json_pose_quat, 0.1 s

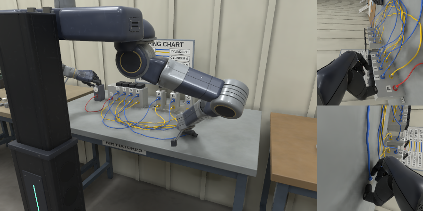R 482 -286 852, 66 -39 -64, 51 86 0, 13, tips 16 27 107, 17 67 107, 6 44 74, -10 40 66, -22 39 59. L 571 353 1012, 77 -13 -63, 0 98 -21, 12, tips 17 -28 107, 18 -66 108, 6 -44 74, -10 -40 66, -22 -39 59. Base. Camera -538 -563 1366, 86 39 -33, 41 -91 0
{"right": {"position": [0.482, -0.286, 0.852], "rotation": [0.408, 0.237, 0.875, -0.110], "gripper": 0.013, "thumb": [0.016, 0.027, 0.107], "index": [0.017, 0.067, 0.107], "middle": [0.006, 0.044, 0.074], "ring": [-0.010, 0.040, 0.066], "little": [-0.022, 0.039, 0.059]}, "left": {"position": [0.571, 0.353, 1.012], "rotation": [0.420, -0.046, 0.902, -0.094], "gripper": 0.012, "thumb": [0.017, -0.028, 0.107], "index": [0.018, -0.066, 0.108], "middle": [0.006, -0.044, 0.074], "ring": [-0.010, -0.040, 0.066], "little": [-0.022, -0.039, 0.059]}, "base": [0.000, 0.000, 0.000]}

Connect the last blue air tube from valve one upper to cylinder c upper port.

{"right": {"position": [0.482, -0.285, 0.851], "rotation": [0.407, 0.237, 0.875, -0.110], "gripper": 0.012, "thumb": [0.017, 0.028, 0.106], "index": [0.017, 0.066, 0.108], "middle": [0.006, 0.044, 0.075], "little": [-0.021, 0.039, 0.059]}, "left": {"thumb": [0.017, -0.027, 0.107], "middle": [0.007, -0.043, 0.074], "ring": [-0.010, -0.041, 0.066], "little": [-0.021, -0.039, 0.059]}}
